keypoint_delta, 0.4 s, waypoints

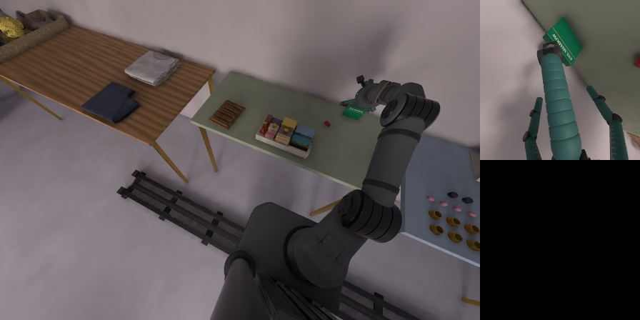R 635 621 694, 31 69 66, -24 72 -65, 126. Base. Camera 753, 0 89 46, 100 0 0

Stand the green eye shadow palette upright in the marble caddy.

R550526509509469503506491532
